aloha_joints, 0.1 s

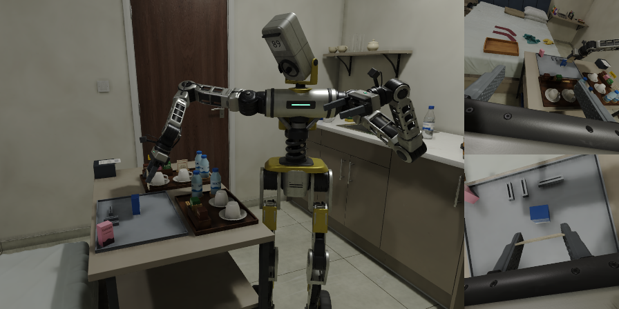R joints 54 108 -84 110 -125 51 84, 295 -614 151, 25 -45 -86, -88 -48 -1, 59. L joints 48 37 -15 117 -81 73 -13, 426 84 446, 24 -93 -29, -96 -27 7, 110. Torso joints 475. Base. Camera 1488 -104 587, -96 -13 -26, -13 99 -1
[0.841, 0.651, -0.256, 2.041, -1.412, 1.280, -0.221, 1.00, 0.948, 1.885, -1.459, 1.917, -2.179, 0.892, 1.467, 0.54, 0.475, 0.000, 0.000, 0.000]

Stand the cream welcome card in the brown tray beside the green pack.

[0.841, 0.651, -0.256, 2.041, -1.412, 1.280, -0.221, 1.00, 0.927, 1.885, -1.496, 2.089, -2.306, 0.959, 1.666, 0.49, 0.475, 0.000, 0.000, 0.000]
